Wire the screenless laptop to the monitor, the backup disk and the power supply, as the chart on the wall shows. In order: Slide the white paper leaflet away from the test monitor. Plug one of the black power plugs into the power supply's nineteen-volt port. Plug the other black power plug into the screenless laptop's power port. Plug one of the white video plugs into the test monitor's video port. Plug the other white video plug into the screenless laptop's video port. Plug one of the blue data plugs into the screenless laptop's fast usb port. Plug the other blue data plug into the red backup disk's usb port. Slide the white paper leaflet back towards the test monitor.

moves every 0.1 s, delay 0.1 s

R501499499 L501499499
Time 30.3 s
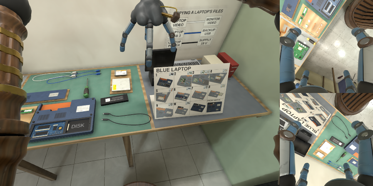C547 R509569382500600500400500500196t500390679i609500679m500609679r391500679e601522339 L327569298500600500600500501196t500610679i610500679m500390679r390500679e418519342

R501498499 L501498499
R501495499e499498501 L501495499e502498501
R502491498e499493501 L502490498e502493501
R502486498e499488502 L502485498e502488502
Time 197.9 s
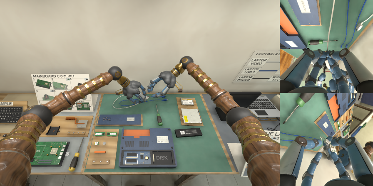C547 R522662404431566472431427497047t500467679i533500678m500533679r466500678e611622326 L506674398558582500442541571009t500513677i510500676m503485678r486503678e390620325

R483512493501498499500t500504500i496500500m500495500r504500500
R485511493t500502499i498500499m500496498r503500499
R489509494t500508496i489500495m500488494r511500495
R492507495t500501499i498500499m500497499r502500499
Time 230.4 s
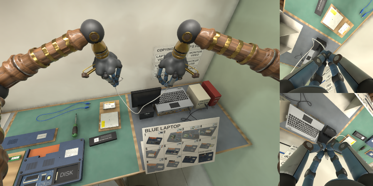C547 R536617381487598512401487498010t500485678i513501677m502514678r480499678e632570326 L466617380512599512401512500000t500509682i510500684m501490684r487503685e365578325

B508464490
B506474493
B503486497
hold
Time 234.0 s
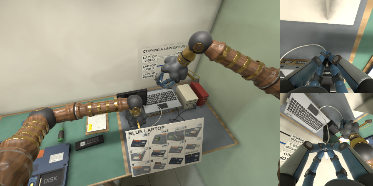C547 R531620383463591521409470470010t500485678i513500677m502514678r480499679e642586318 L496699362503599511450511414000t500508682i510500684m501490683r488503685e394624326

L499499499t500481489i470500484m499529484r531497483
Rt500501500 Lt500485492i476500488m499523488r525497487
Lt500485492r525498487
Rm498498499
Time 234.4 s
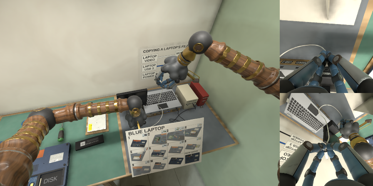C547 R531620383463591521409470470010t500484678i513500677m502514678r480499679e642586318 L496699362503599511450512414000t500507682i511499684m501489684r487502685e393624325

Ri500499500r502501499
Ri501500501m498499500r501501500
hold
L500499502500499502500
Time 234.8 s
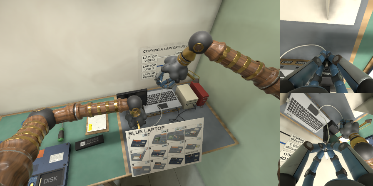C547 R531620383463591521409470470011t500484679i514501678m502515679r479499679e642586318 L496699362503599511450512414000t500507682i511499684m501489684r487502685e393624325

L500498505500498504500
L500497506501498505500
L500497505501498505500
L499499504501499504500
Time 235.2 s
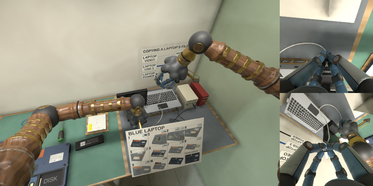C547 R531620383463591521409471470011t500485679i514501678m502515679r479499679e642586318 L496699364497599512451509413000t500507682i511499684m501489684r487502685e397623328

L499501503
L498502503
L498502502
L498502502
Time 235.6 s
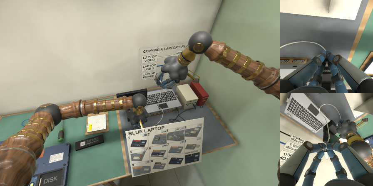C547 R531620383463591521409471470011t500485679i514501678m502515679r479499679e642586318 L495699366495599512452508413000t500507682i511499684m501489684r487502685e399622329

L498502503
L498500503
L498499504t500483491i474501487m499526487r527498486
L498499505t500481489i471501484m499529484r530498483
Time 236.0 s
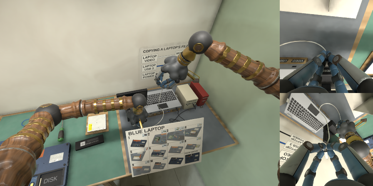C547 R531620383463591521409470470011t500485679i514501678m502515679r479499679e642586318 L495700367495599512452508413000t500508682i511499684m501489684r487502685e399622330

L498498505t500479488i467500482m499532482r533497481
Lt500476486i464500479m499534480r536496478
Lt500474484i461499476m499537477r539496475
Lt500472483i458499474m499540475r542496473
